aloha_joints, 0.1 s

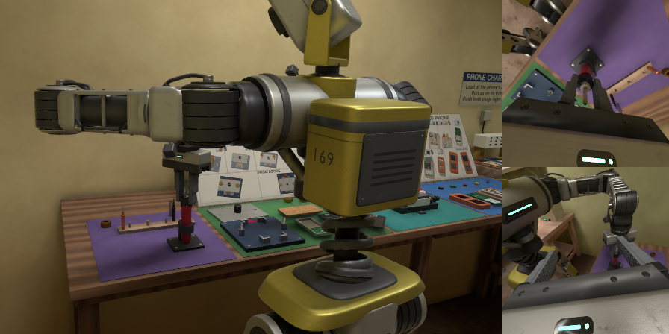R joints 37 35 -16 116 -55 87 -49, 320 -77 326, -35 91 -23, 92 38 8, 110. L joints 86 40 -93 117 -95 86 -164, 372 119 128, 0 0 -100, 88 48 0, 27. Torso joints 421. Base. Camera -528 505 452, 82 -52 -24, -52 -85 5
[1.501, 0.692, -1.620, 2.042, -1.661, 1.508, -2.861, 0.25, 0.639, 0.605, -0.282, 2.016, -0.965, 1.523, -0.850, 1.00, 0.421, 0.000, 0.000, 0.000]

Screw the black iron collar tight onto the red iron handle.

[1.496, 0.687, -1.618, 2.036, -1.664, 1.508, -2.802, 0.34, 0.639, 0.605, -0.282, 2.016, -0.965, 1.523, -0.851, 1.00, 0.421, 0.000, 0.000, 0.000]
